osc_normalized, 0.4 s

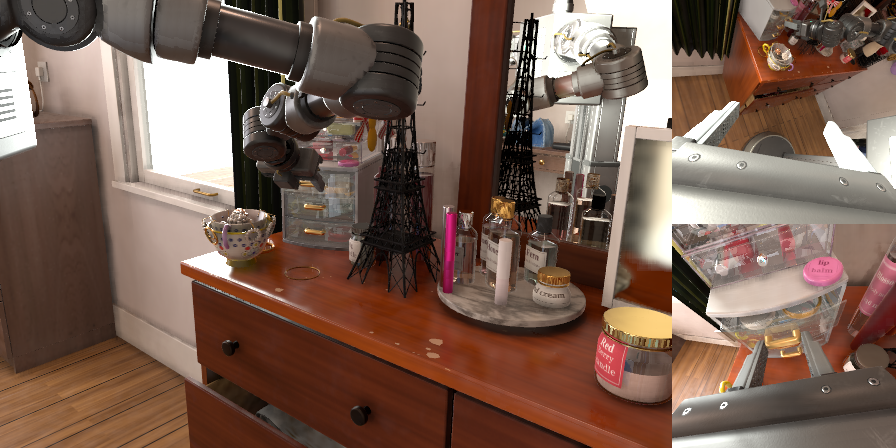R 507 -529 949, 73 -34 -59, -43 -91 0, 44. L 465 29 1177, -9 -77 -63, -91 -19 36, 110. Camera -662 -530 1210, 96 -5 -28, -5 -100 0

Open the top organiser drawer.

[-0.309, 0.139, 0.004, 0.024, 0.062, 0.011, 0.37, 0.000, 0.000, 0.000, 0.000, 0.000, 0.000, -1.00]
